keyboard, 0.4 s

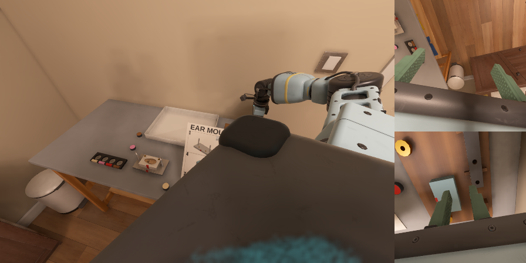R 303 527 614, 0 100 0, 27 0 96, 30. L -431 150 76, 0 100 0, -68 0 -74, 110. Base. Head -47 44. Camera 1431, 0 69 72, 100 0 0

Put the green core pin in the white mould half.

R> d56 f20 w11 e1
